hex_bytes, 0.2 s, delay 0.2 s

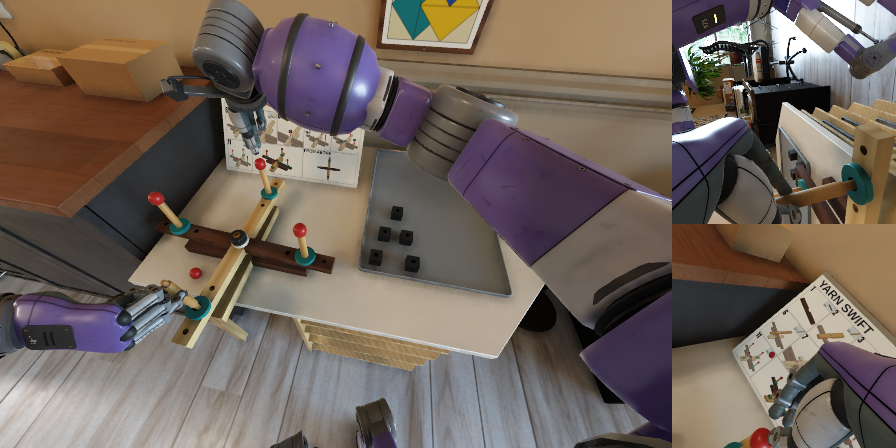R -171 291 429, 0 100 0, -32 0 95, 6, tips 15 37 124, 24 58 125, 6 57 125, -10 40 66. L -249 349 135, 36 55 75, -90 -1 44, 2, tips 16 -35 124, 16 -59 125, 6 -45 62, -10 -43 56. Base. Head -18 53. Camera 500, 0 79 61, 100 0 0

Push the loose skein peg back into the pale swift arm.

800800800800800800EFD80080080080080080080080080080080080081680980580A7F67F0FFF800800800800800800800800800800800800800800800800800
